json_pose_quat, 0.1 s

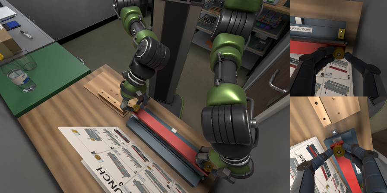R 469 -23 127, -2 3 -100, -78 63 3, 22, tips 0 -21 145, 12 17 146, -12 19 147. L 597 268 128, -2 -4 -100, 40 92 -4, 21, tips 0 21 145, 12 -18 147, -12 -16 146. Base. Camera 733 97 604, -55 -17 -82, -33 95 2
{"right": {"position": [0.469, -0.023, 0.127], "rotation": [0.005, 0.432, -0.901, -0.016], "gripper": 0.022, "thumb": [0.000, -0.021, 0.145], "index": [0.012, 0.017, 0.146], "middle": [-0.012, 0.019, 0.147]}, "left": {"position": [0.597, 0.268, 0.128], "rotation": [0.008, -0.204, -0.979, 0.020], "gripper": 0.021, "thumb": [0.000, 0.021, 0.145], "index": [0.012, -0.018, 0.147], "middle": [-0.012, -0.016, 0.146]}, "base": [0.000, 0.000, 0.000]}

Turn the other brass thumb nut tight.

{"right": {"position": [0.470, -0.023, 0.129], "rotation": [0.001, 0.180, -0.984, -0.011], "gripper": 0.007, "thumb": [0.000, -0.012, 0.142], "index": [0.012, 0.012, 0.145], "middle": [-0.012, 0.013, 0.145]}, "left": {"position": [0.597, 0.269, 0.129], "rotation": [0.009, -0.481, -0.877, 0.014], "gripper": 0.007, "thumb": [0.000, 0.014, 0.143], "index": [0.012, -0.012, 0.145], "middle": [-0.012, -0.012, 0.145]}}
